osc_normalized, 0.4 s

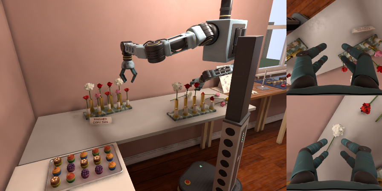R 331 -244 962, 66 -39 -64, -75 -29 -60, 32, tips 19 -24 132, 19 25 132, -19 24 131, -19 -24 131. L 491 398 1135, 0 0 -100, 81 59 0, 35, tips 18 25 131, 19 -26 131, -19 -25 131, -19 26 131. Base. Camera -356 1134 1442, 65 -67 -35, -72 -69 -3

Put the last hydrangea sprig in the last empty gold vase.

[0.274, 0.046, -0.137, 0.265, 0.119, -0.345, 0.42, 0.000, 0.000, 0.000, 0.000, 0.000, 0.000, 0.000, 0.000, 0.000, 0.000, 0.000, 0.000, 0.000, 0.002, 0.000, 0.000, 0.000, 0.000, 0.37, 0.000, 0.000, 0.000, 0.000, 0.000, 0.000, 0.000, 0.000, 0.000, 0.000, 0.000, 0.000, 0.000, 0.000, 0.000]
